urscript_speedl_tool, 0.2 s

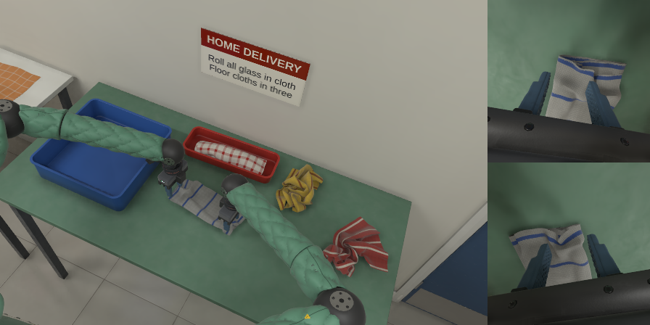R 55 1225 718, 0 100 0, -52 0 -85, 50. L -158 1226 849, 0 100 0, 52 0 85, 49. Camera 2140, 6 78 63, 100 -8 0

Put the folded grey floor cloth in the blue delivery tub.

speedl(in_tool([-0.013, 0.001, 0.042, 0.05, 0.03, -0.01]), a=5) # right
rq_move(140) # right
speedl(in_tool([-0.003, 0.003, 0.038, -0.02, -0.02, 0.00]), a=5) # left
rq_move(141) # left
